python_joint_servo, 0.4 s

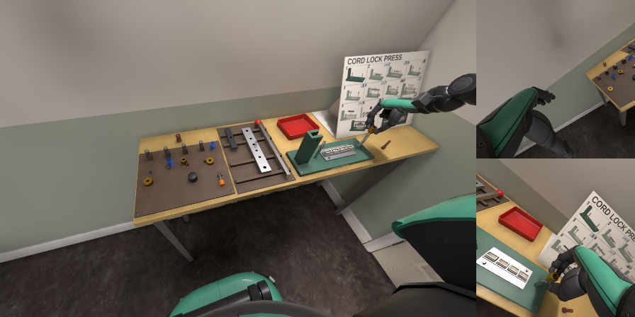R joints 61 102 -68 83 116 -41 -27, 433 -630 114, 1 1 -100, 100 -2 1, 12, tips 15 32 124, 24 59 125, 6 59 125, -10 42 57, -22 41 52. L joints 94 101 -41 129 101 -91 32, 351 349 370, 0 0 -100, -100 0 0, 96, tips 15 12 123, 21 -106 124, 4 -106 125, -13 -107 122, -28 -104 102. Torso joints 222. Base. Head -18 42. Camera 143 -26 481, 60 -23 -77, -31 -95 5
right.servo_j([1.058, 1.781, -1.181, 1.445, 2.027, -0.719, -0.463])
right.gripper.move(0.012)
right.move_thumb(0.015, 0.032, 0.124)
right.move_index(0.024, 0.059, 0.125)
right.move_middle(0.006, 0.059, 0.125)
right.move_ring(-0.010, 0.042, 0.057)
right.move_little(-0.022, 0.041, 0.052)
left.servo_j([1.638, 1.760, -0.717, 2.252, 1.755, -1.593, 0.553])
left.gripper.move(0.096)
left.move_thumb(0.015, 0.012, 0.123)
left.move_index(0.021, -0.106, 0.124)
left.move_middle(0.004, -0.106, 0.125)
left.move_ring(-0.013, -0.107, 0.122)
left.move_little(-0.028, -0.104, 0.102)
torso.move(0.222)
base.move(0.000, 0.000, 0.000)
head.move(-0.315, 0.734)

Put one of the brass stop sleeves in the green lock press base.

right.servo_j([1.054, 1.776, -1.188, 1.441, 2.030, -0.709, -0.468])
right.gripper.move(0.000)
right.move_thumb(0.015, 0.040, 0.122)
right.move_index(0.024, 0.056, 0.124)
right.move_middle(0.006, 0.056, 0.124)
right.move_ring(-0.010, 0.041, 0.058)
right.move_little(-0.021, 0.040, 0.053)
